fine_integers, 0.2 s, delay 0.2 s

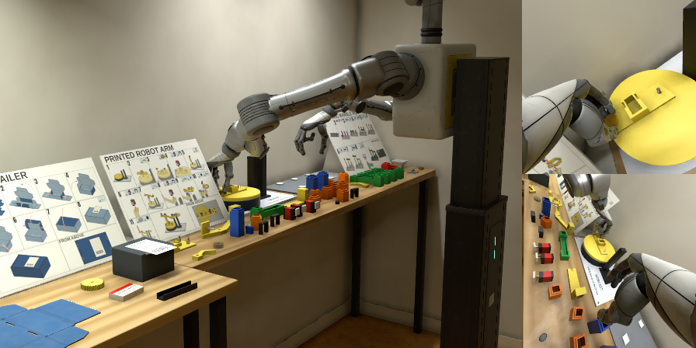R 528 -86 192, 0 0 -100, 74 67 0, 53, tips 13 16 134, 26 85 136, 7 85 136, -11 44 71. L 701 241 86, 0 0 -100, -100 3 0, 25, tips 16 -32 133, 26 -72 135, 7 -73 135, -11 -45 63. Base. Camera -759 2057 604, 57 -80 -20, -82 -58 0
52812,-8620,19168,12773,28693,10,5273,1298,1645,13402,2608,8545,13574,666,8531,13566,-1064,4373,7083,70068,24116,8643,21863,-22478,15,2455,1556,-3184,13328,2593,-7176,13495,661,-7342,13507,-1064,-4515,6277,0,0,0

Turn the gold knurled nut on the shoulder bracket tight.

52842,-8702,19134,12774,28700,20,5318,1296,1633,13402,2610,8595,13574,643,8585,13563,-1068,4385,7026,70229,23896,8587,27566,-15056,15,2480,1565,-3142,13333,2586,-7224,13486,636,-7274,13496,-1064,-4465,6377,-7,-7,1
